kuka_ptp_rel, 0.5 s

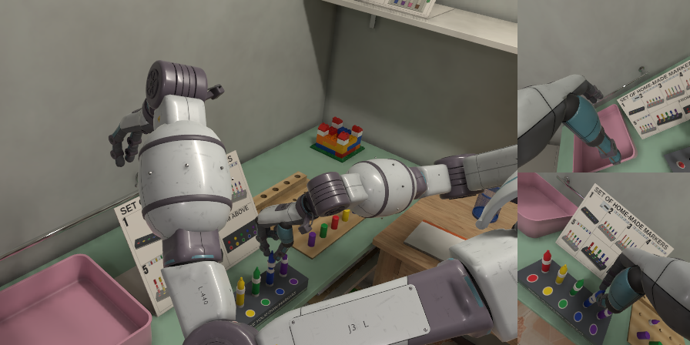R joints 57 27 -67 112 17 -84 63, 621 45 152, 3 0 -100, 99 12 3, 2, tips 21 40 153, 24 69 155, 9 56 78. L joints 67 44 -28 103 47 -96 29, 752 316 465, 0 0 -100, -100 0 0, 119, tips 22 14 152, 30 -130 154, 6 -130 154. Torso joints 541. Base. Camera 22 889 1050, 52 -67 -54, -77 -64 6

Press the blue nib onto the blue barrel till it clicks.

R: PTP_REL {A1 -0.73, A2 0.09, A3 -1.09, A4 -1.29, A5 -1.14, A6 1.88, A7 0.65}
R: GRIP(0.0)
